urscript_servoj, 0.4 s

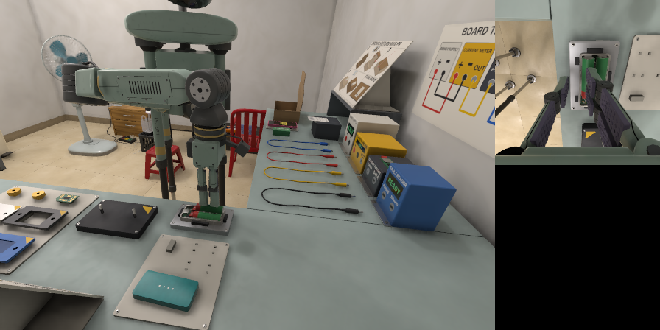R joints 50 106 -80 108 -73 94 -12, 691 47 908, 3 0 -100, 95 -32 3, 24. Torso joints 592. Base. Camera 1161 16 1241, -86 21 -47, 21 98 5
servoj([0.8785, 1.8472, -1.3934, 1.8773, -1.2802, 1.6401, -0.2059])
rq_move(203)
set_torso([0.592])
set_base([0.000, 0.000, 0.0000])

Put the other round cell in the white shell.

servoj([0.8724, 1.8036, -1.4164, 1.8839, -1.3038, 1.6372, -0.2007])
set_torso([0.593])
set_base([0.000, 0.000, -0.0001])
